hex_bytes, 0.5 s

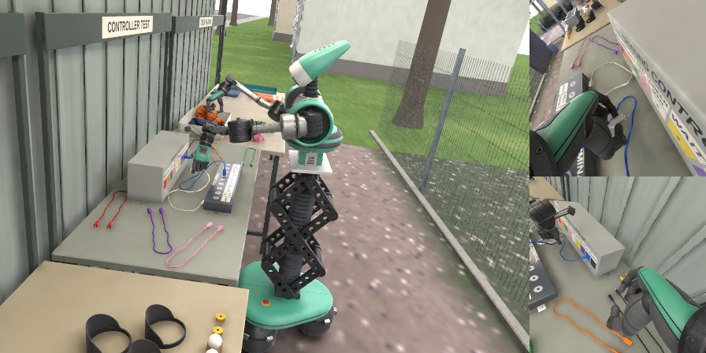R -206 576 2336, 14 96 -26, -88 0 -48, 14, tips 18 26 107, 17 67 107, 6 43 74, -10 40 66, -22 40 59. L -241 763 1899, -20 98 9, -3 -10 99, 3, tips 18 -35 105, 19 -59 108, 6 -46 61, -10 -44 55, -22 -42 50. Base. Camera 1646, 5 36 93, 99 -13 0

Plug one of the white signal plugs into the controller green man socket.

800800800800800800D9A80080080080080080080080080080080080080080080096E84F8607F57AE967FFF80080080080080080080080D80E800800800800800800800800800
